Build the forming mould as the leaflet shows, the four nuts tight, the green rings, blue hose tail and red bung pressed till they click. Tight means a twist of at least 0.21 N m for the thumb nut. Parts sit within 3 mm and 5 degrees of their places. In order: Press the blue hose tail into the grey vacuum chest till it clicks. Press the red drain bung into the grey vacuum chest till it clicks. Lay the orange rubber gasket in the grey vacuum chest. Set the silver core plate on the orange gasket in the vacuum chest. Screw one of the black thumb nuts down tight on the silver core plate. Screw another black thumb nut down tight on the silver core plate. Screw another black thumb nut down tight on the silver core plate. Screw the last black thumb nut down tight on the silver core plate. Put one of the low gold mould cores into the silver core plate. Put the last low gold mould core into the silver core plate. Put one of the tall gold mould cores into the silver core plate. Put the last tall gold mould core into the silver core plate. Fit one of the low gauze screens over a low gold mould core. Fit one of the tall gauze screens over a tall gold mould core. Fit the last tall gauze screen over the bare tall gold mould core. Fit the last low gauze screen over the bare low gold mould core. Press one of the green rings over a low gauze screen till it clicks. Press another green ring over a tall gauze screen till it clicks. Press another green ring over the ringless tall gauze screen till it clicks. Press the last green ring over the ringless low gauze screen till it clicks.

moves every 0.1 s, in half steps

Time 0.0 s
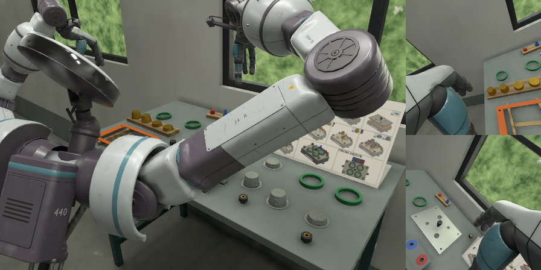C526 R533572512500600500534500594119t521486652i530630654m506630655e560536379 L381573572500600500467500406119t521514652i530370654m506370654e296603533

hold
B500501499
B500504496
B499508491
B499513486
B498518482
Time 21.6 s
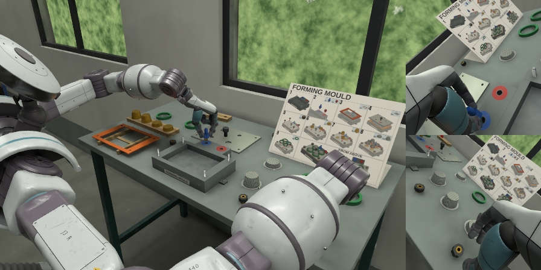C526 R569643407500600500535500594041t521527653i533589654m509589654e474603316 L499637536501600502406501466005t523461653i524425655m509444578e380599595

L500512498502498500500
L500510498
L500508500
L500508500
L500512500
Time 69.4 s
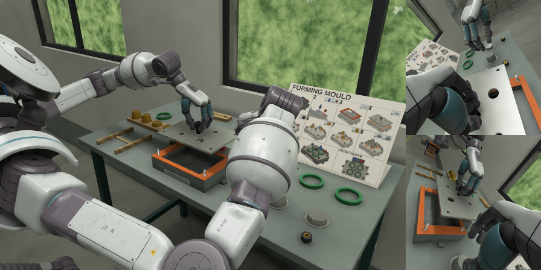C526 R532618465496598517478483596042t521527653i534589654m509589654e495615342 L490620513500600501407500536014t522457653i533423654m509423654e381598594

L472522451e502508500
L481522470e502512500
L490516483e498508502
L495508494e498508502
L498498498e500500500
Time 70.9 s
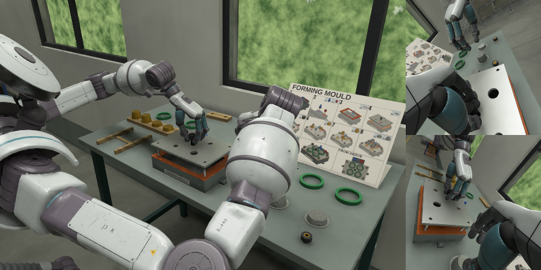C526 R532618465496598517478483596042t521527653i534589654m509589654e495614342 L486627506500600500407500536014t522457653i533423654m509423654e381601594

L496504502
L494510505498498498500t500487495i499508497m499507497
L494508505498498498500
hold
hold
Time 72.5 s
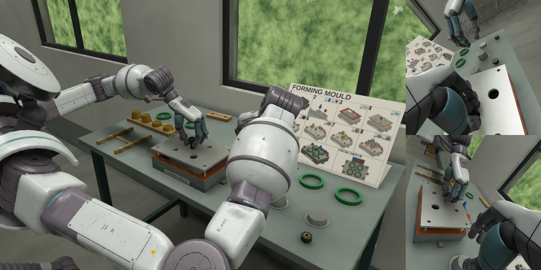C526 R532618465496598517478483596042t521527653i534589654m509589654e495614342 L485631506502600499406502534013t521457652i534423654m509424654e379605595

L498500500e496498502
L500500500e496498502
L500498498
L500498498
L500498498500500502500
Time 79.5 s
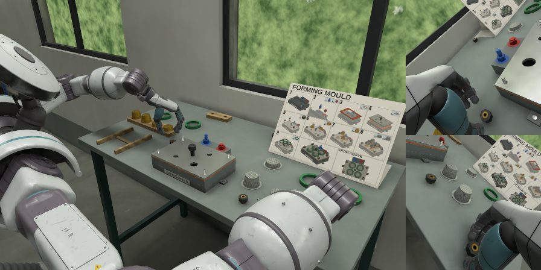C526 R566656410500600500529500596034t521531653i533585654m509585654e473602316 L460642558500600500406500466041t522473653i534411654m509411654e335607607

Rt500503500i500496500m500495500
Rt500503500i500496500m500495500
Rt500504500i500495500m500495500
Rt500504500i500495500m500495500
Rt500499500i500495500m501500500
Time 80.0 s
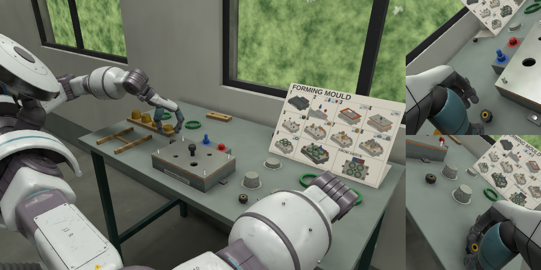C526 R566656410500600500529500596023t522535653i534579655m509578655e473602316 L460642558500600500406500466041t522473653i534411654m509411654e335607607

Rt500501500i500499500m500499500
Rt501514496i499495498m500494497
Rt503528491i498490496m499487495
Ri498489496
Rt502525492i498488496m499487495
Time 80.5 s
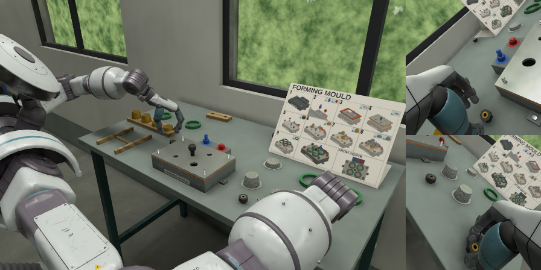C526 R566656410500600500529500596020t522537653i533577654m509578654e473602316 L460642558500600500406500466041t522473653i534411654m509411654e335607607

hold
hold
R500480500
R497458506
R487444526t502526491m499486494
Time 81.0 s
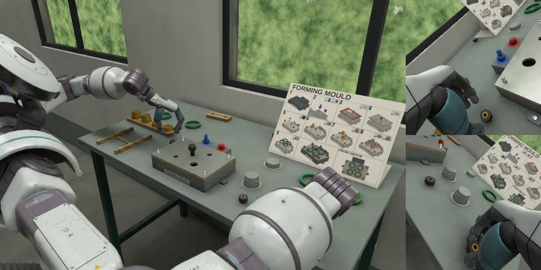C526 R566652410500600500529500596020t522537653i533577654m509577654e473602316 L460642558500600500406500466041t522473653i534411654m509411654e335607607

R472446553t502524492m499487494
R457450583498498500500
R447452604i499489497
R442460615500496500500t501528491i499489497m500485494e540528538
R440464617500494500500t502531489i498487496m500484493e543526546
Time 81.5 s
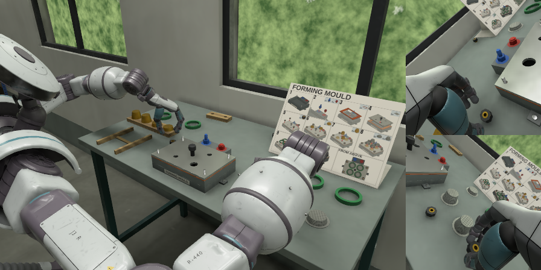C526 R555640432500600500528500596018t523538653i534575654m509577654e480607322 L460642558500600500406500466041t522473653i534411654m509411654e335607607

R439466619t502534487i498486495m499482492
R437472622500496500500
R437478622502494500500
R439478621502494500500e555526580
R439480621
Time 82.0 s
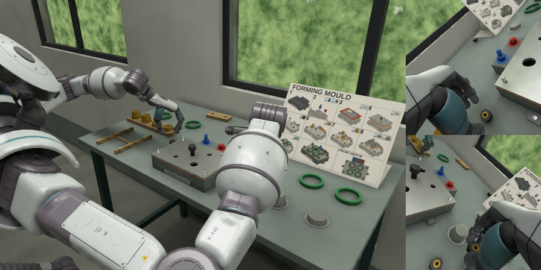C526 R539633462500600500523500597018t523538653i534575654m509578654e493615339 L460642558500600500406500466041t522473653i534411654m509411654e335607607

R437482622500496500500
R439488619502496500500
R442494615502496500500t501531488i497487495m499483492e543518596
R449502600t500525492i498490497m499486494e533512585
R459508581500498500500t500523492i498491497
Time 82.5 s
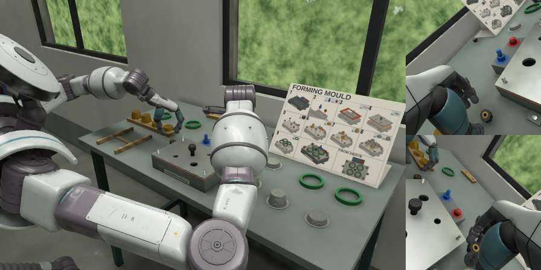C526 R524631492500600500521500598018t522538653i533575654m508578654e505620363 L460642558500600500406500466041t522473653i534411654m509411654e335607607

R472516553t501525491i499490496
R483520530t500523492i499491496
R493514513t501525491i498490496
Rt500523492i498491497m500486494
hold
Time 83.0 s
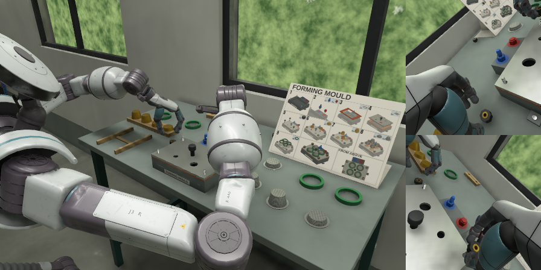C526 R520634500500600500520500598018t522538653i533575654m508578655e507622370 L460642558500600500406500466041t522473653i534411654m509411654e335607607

hold
R500502498
R498506498502500498500
R496508498502500496500
R496510498501500494500
R496508500
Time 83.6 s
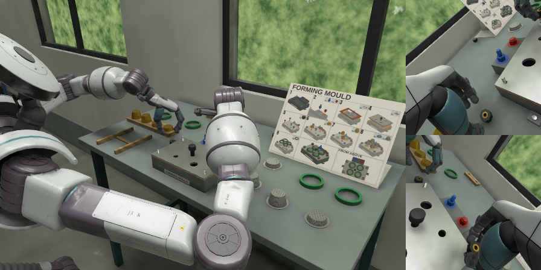C526 R519635500503600501520499598018t522538653i533576654m508578655e506623368 L460642558500600500406500466041t522473653i534411654m509411654e335607607

R498508500
R500508500
R500510500
R500510500
R500510500
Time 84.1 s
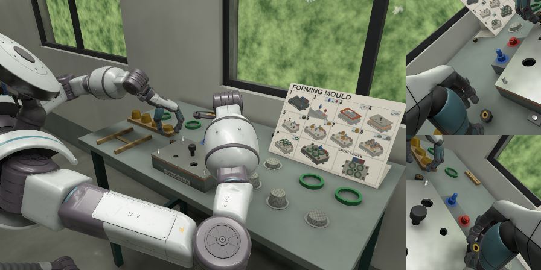C526 R519638500503600501520498598018t522538653i533576654m508578655e506624368 L460642558500600500406500466041t522473653i534411654m509411654e335607607

R500510500
R500512500
R500512500
R500510500
R500508500
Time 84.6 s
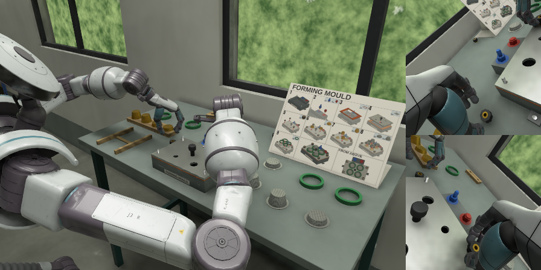C526 R519640500503600501520498598018t522538653i533576654m508578654e505625367 L460642558500600500406500466041t522473653i534411654m509411654e335607607

R500500500t500527491i499489497m500484493
Rt500528490i498488496m500483492
Rm499483492
Ri498489496
hold
hold
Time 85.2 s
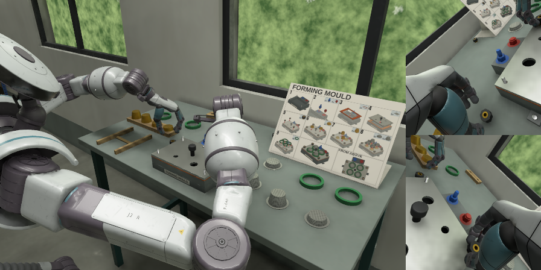C526 R519640500503600501520498598018t521538653i533575654m508578654e505625367 L460642558500600500406500466041t522473653i534411654m509411654e335607607

R500500500500516500500t500524492i499491497m500485493
R500500500500530500500t500523493i499492498m500486494
R500500500500538498500t501525491i498491497m499485493
R500500500500538498500t501520494i498493498m499487495
R500500500500524500500t500507498i500497499m500495498
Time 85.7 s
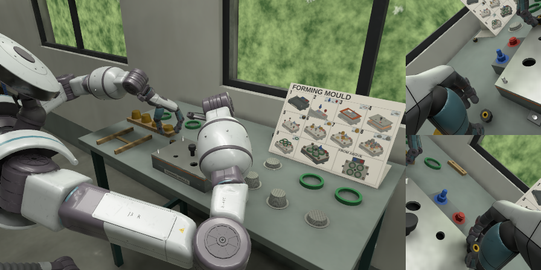C526 R519640500504600500545498589019t521538653i533575654m509578655e506625368 L460642558500600500406500466041t522473653i534411654m509411654e335607607

R500500500500510500500t500499500i501500500m501500500
Ri500501500
Rm500501500
Rt500499500i500501500
Rt500497500i500503500m499503500
Rt500495500i500507500m499505499
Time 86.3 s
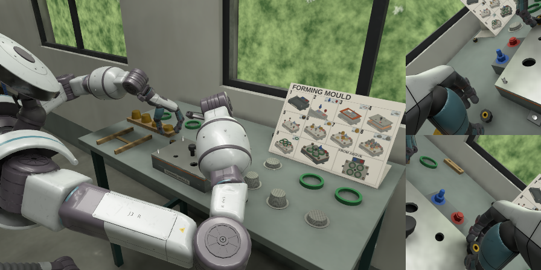C526 R519640500504600500546498589026t521534653i534578654m509582655e506625368 L460642558500600500406500466041t522473653i534411654m509411654e335607607

Rt500496500
Rt500499500m500502499
Rm500499500
R507500507500500504500
R512498515499500508500t501500500
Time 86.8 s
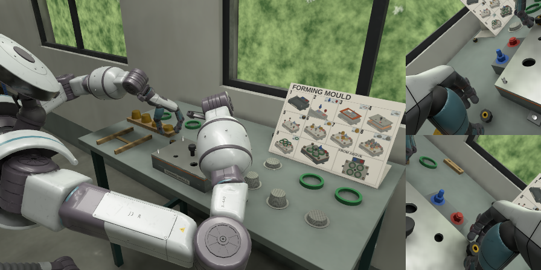C526 R520640501502600500546499589032t521532653i534584654m509584654e506625369 L460642558500600500406500466041t522473653i534411654m509411654e335607607

R503498524
R491500529500498502500
R490500535t501505500
R502500538t501508499
R520500534t500510499
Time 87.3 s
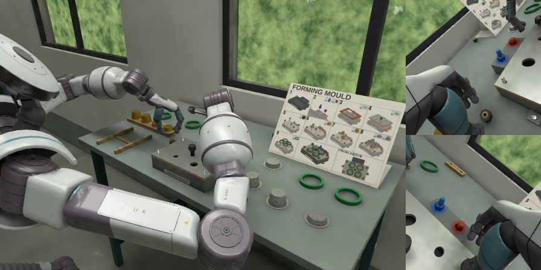C526 R519640508500600500545500589039t524525654i534584654m509584654e508626377 L459642558500600500406500466041t522473653i534411654m509411654e335607607

R533502525500498500500t498512498e506496521
R541500506t495512498
R541500487
R531500470t492502500
R516502462t493496501
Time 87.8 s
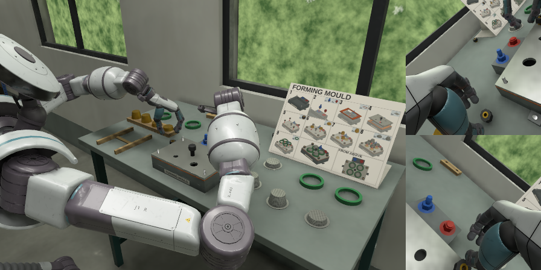C526 R527640507500600500545500589020t521544651i534584654m509584654e508625378 L460642558500600500406500466041t522473653i534411654m509411654e335607607

R496502460500496500500t494491502
R480504466t497488502
R467502477t501487502
R461502492t504489502
R463500512500498500500t506493501
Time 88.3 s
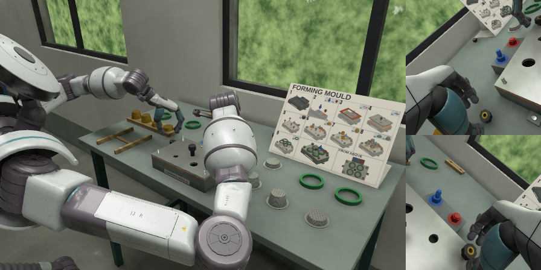C526 R521640501500600500543500590036t515528653i534584654m509584654e506625371 L460642558500600500406500466041t522473653i534411654m509411654e335607607

R471500527t507497501
R486500536500498500500t507502500
R500502538t505505500
R518502532t503508499e507498529
R531500523t500510499
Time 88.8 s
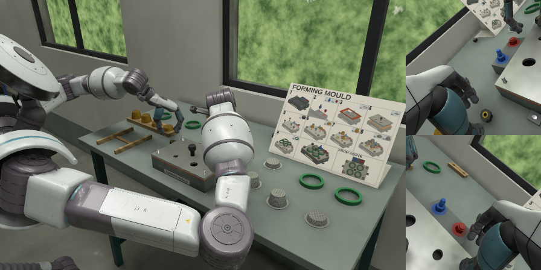C526 R520640510500600499542501591038t528525654i534584654m509584654e508626378 L459642558500600500406500466041t522473653i534411654m509411654e335607607

R539498506502498500500t497510499
R539500490t492509499
R533502472500498498500t490504499
R522504459500496498500t488497500
R501504458t489491501
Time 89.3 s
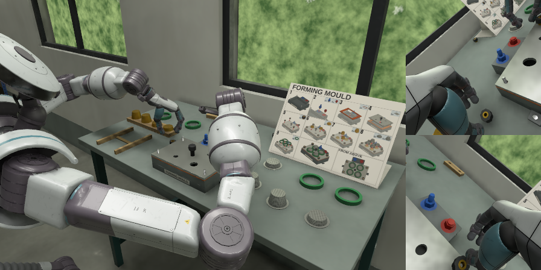C526 R527640506500600500541500591019t521545650i534584654m509584654e508625377 L460642558500600500406500466041t522473653i534411654m509411654e335607607

R484504462t492486502
R467502477t498485503
R461502492500498500500t502488502
R463500512t504492502
R472500523t505497501
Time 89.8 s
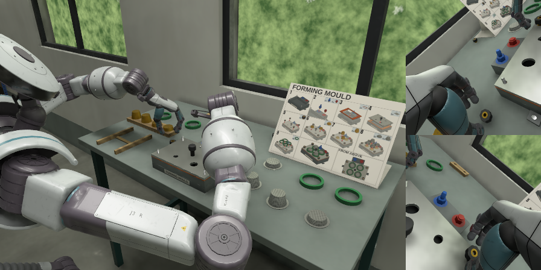C526 R519640503500600500540500592039t516524654i534584654m509584654e506626371 L460642558500600500406500466041t522473653i534411654m509411654e335607607

R486500534500498500500t506501500
R500502536t505505500e510498535
R518500532t504509499
R531500525500498500500t501512499
R541500510t497513498
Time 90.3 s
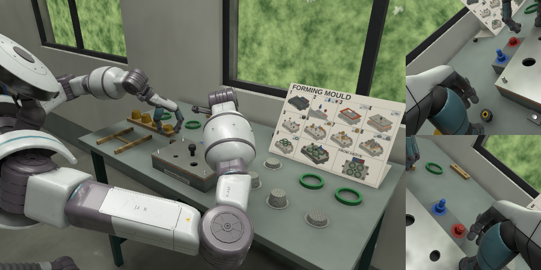C526 R521640511500600500538500592037t530526654i534584654m509584654e508626379 L459642558500600500406500466041t522473653i534411654m509411654e335607607

R543502491t493510498
R537502474t490508498
R524502461500498500500t489500500
R503504455500496500500t491493501
R485504459t494488502
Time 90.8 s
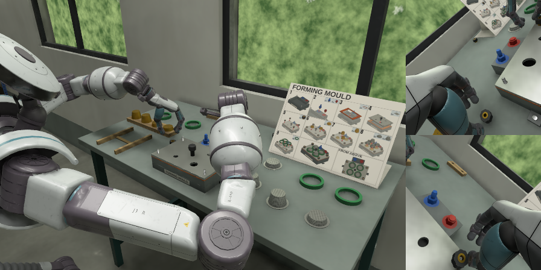C526 R526640504500600500538500593022t517542651i534584654m509584654e507625374 L460642558500600500406500466041t522473653i534411654m509411654e335607607

R467502473t498487503
R458500488500498500500t501489502
R459500509500498500500t504492502
R467500526t506496501e506498519
R482500538500498500500t505500501
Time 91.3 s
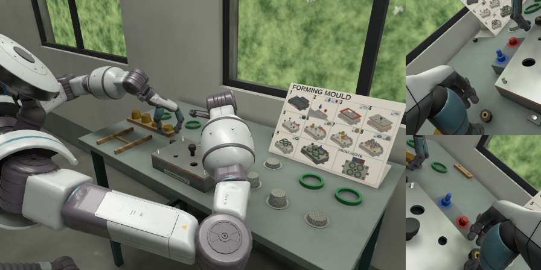C526 R517640504500600500536500593038t519525654i534584654m509584654e507625372 L460642558500600500406500466041t522473653i534411654m509411654e335607607

R499500544t504503500
R520502538t503505500
R533500529t501508499
R545500509500498500500t498509499
R547500491
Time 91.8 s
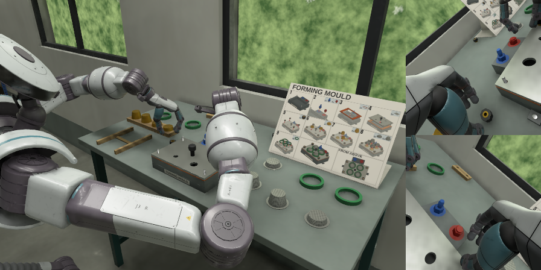C526 R523640512500600499535501594029t528535653i534584654m509584654e509626381 L459642558500600500406500466041t522473653i534411654m509411654e335607607

R541502467t492502499
R525502455502498500500t492498499
R502502449t494494500
R481502456t497491501
R464502470500498498500t499492501
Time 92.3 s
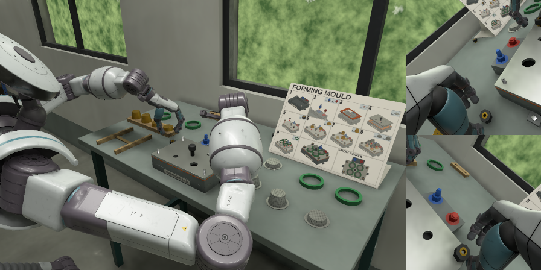C526 R525640501500600500534500594030t517533652i534584654m509584654e507626372 L460642558500600500406500466041t522473653i534411654m509411654e335607607

R457500489t501495501e496492480
R459500511498498500500t502497501
R467500528t504500501
R480502540500498502500t503502500
R497500545t503505500
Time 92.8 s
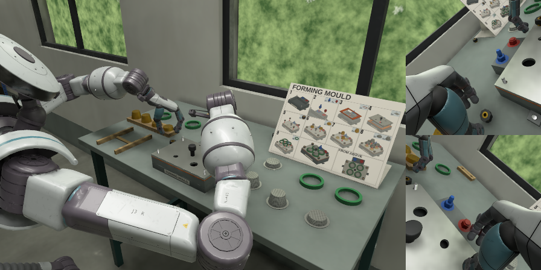C526 R517640507500600500533500594036t522527654i534584654m509584654e507626374 L460642558500600500406500466041t522473653i534411654m509411654e335607607

R519500540500498500500t502506499
R536500530
R545500509500498500500t498506499
R547500491t495502500
R539500470t494500500
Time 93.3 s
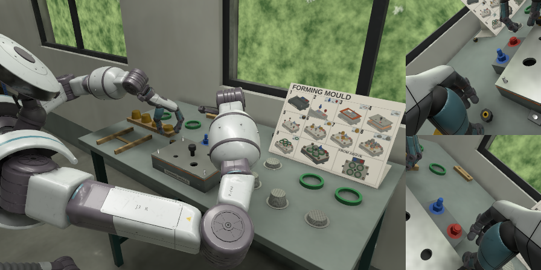C526 R525640511500600500532501595026t524538652i534584654m509584654e509626381 L459642558500600500406500466041t522473653i534411654m509411654e335607607

R527502457t492496501
R505504451500498500500t495493501e488492449
R483504454t497490502
R464500466500498500500t500492501
R458500481500498500500t502495500
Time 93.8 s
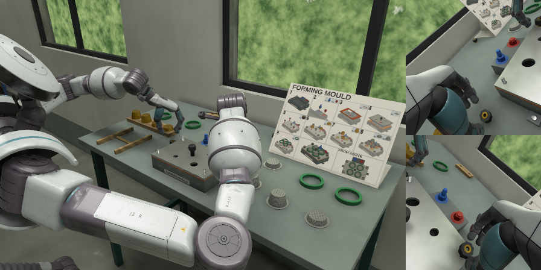C526 R522640500500600500531500595033t518530653i534584654m509584654e506625370 L460642558500600500406500466041t522473653i534411654m509411654e335607607

R471500491500498500500t503498500
Rt503501500
R500500500t502502500
Rt501502500
Rt500503500m500499500
R500500498t500506500i500496500m500496500
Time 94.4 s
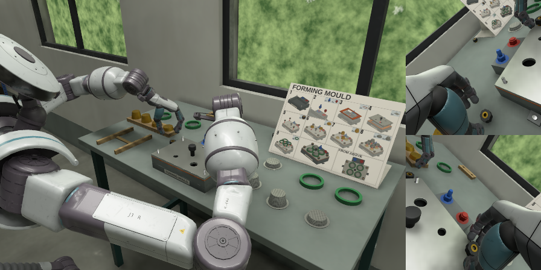C526 R520641500500600500530500595032t521532653i534584654m509584654e506625368 L460642558500600500406500466041t522473653i534411654m509411654e335607607

R500500496500502500500t500508500i500493500m500492500
R500500498500514500500t500510500i500490500m500490500
R500498500500528500500t500503499i499501500m500501500
R498500500500546500500t502516495i498497498m500495497
R498502500500560500500t504529489i498491496m499489494
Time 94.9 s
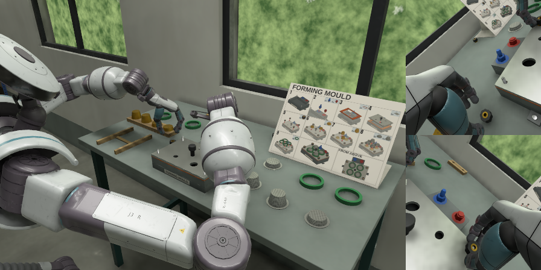C526 R520641499500600500547500588021t521538653i533579654m509579654e506625368 L460642558500600500406500466041t522473653i534411654m509411654e335607607

R498500500500568498500t505534487i498485495m499485493e509494529
R500498502500570498500t506531487
R500498502500570498500t507533487i497483494m499484493
R502498502498570500500
R502498502498570500500e516500573
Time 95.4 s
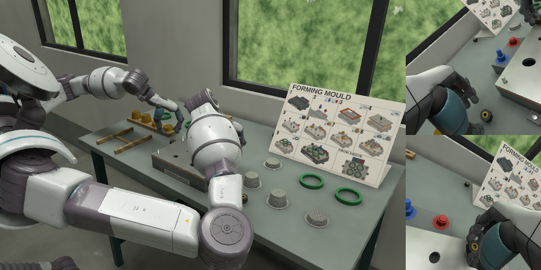C526 R519641500499600501589500546017t518540652i534578654m508577653e508625379 L460642558500600500406500466041t522473653i534411654m509411654e335607607

R502498502498570500500e518480568
R502498500498570498500t511533487e517452565
R502498500496568498500e518428554
R502498500496558498500e515412541
R502498498498542500500t514534486i497485495m500484493e509412525
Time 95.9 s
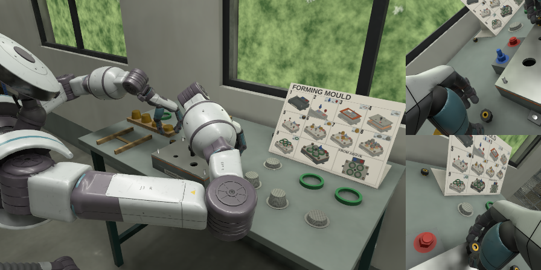C526 R519641500500600501600500491016t514540652i534576653m508578653e512613392 L460642558500600500406500466041t522473653i534411654m509411654e335607607

R502498496498524500500
R502498496
Re500490502
Rt517534487m499483493
hold
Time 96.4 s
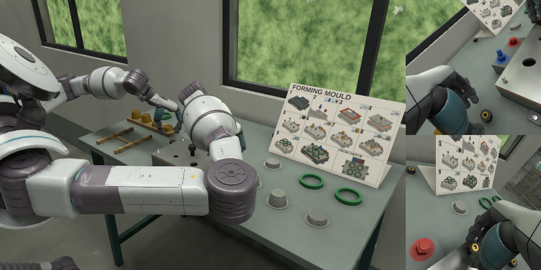C526 R519641500500600500598500481016t514540652i535576653m509578654e513605394 L460642558500600500406500466041t522473653i534411654m509411654e335607607

R500500498500500500500t518534486
hold
hold
Rt519534485i496485494
R500500500500500500500
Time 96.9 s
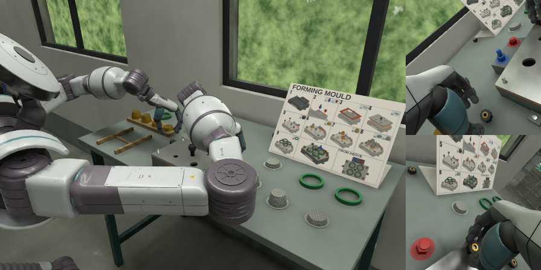C526 R519641500501600500598499482016t515541652i535576654m509578654e513605394 L460642558500600500406500466041t522473653i534411654m509411654e335607607

hold
hold
hold
R500500500500500500500t518534486m499482492
hold
hold
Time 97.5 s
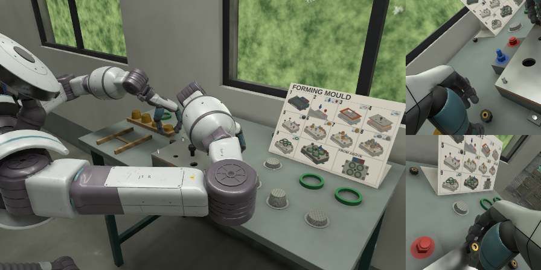C526 R519641500501600500599499484017t518540652i535576654m509578654e513605393 L460642558500600500406500466041t522473653i534411654m509411654e335607607

Rt518535486i495484494
hold
Rt511520494i497491497m499490496
Rt500502500i501499500m500499500
Rt499500500i501500500m500501500
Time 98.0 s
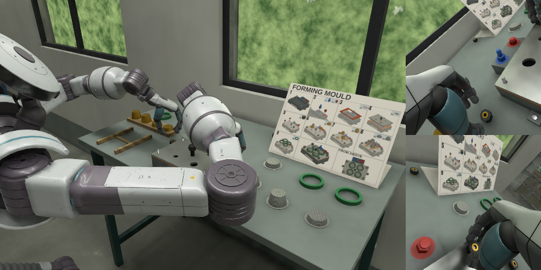C526 R519641500501600500599499484019t518539653i535577654m509579654e513605393 L460642558500600500406500466041t522473653i534411654m509411654e335607607

Rt500500499i501501500
Rt501500499m500500499
Rt501500500i500501500m500501500
Rt501498500i500503500m500503500
Rt501497500i499503500
Ri499503500
Rt501498500i499501500m501500500
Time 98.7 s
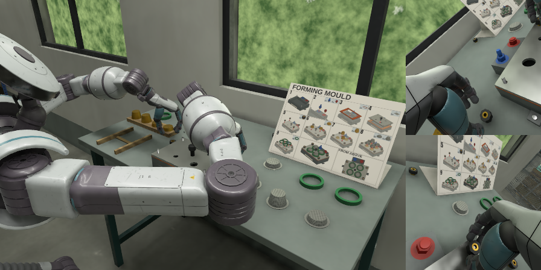C526 R519641500501600500599499483027t518535652i535582654m509583654e513605393 L460642558500600500406500466041t522473653i534411654m509411654e335607607

Rt502499500m500499500
Rt502499500i499500500
Rt502499501
Rt501496501i499504501m500504501 L502506498
Rt501496501 L508520495
R500492500500504500500e500490504 L511534493
R502474498500506502500i500501500m500501500e500468502 L513538493
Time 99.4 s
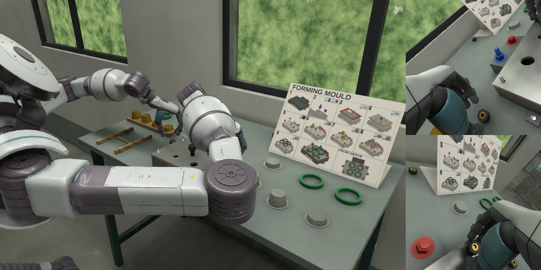C526 R519640500501600500598499482035t521530653i534585655m509586655e513605394 L461645557500600500406500466041t522473653i534411654m509411654e336609607

R502454498e498440498 L511536495
R502438498500502500500e495422494 L506536497
R500438498e493424495 L500534498
R500452500e494444497 L498530498
R500470500e496466498 L500518500
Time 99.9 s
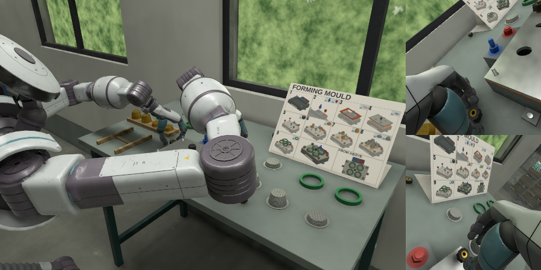C526 R519628500500600500598500480036t521530653i534586655m509586655e512589393 L462654556500600500406500466041t522473653i534411654m509411654e337613606

R502486500e496482502
L500506500
R500500500
Lt500498500i500502500m500503500
Lt500496500i500503500m500504500
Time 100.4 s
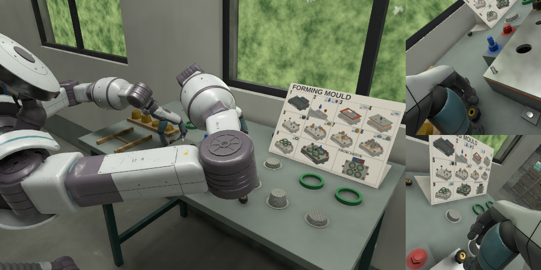C526 R520626500500600500598500480036t521530653i534586655m509586655e511587393 L462655556500600500406500466041t522472653i534412654m509411654e337613606

Li500503500m500504500
Lt500496500i500503500m500504500
Lt500497500i500503500m500504500
Lt500497500i500503500m500504500
Lt500497500i500503500m500504500
